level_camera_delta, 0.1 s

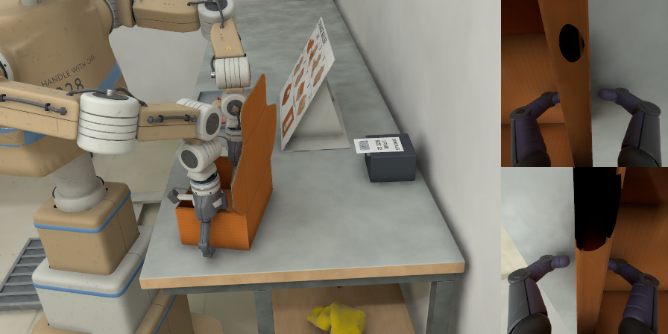R -136 722 937, 2 100 3, 25 -3 97, 40, tips 0 -29 130, 0 27 131. L -78 721 1154, -1 100 -2, 26 2 97, 39, tips 0 28 130, 0 -27 130. Base. Camera 726, -4 49 87, 100 8 0

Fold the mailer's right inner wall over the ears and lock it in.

R497509501499500502499t500500500i500500500 L499501500501500500501t500500500i500500500 B500500500
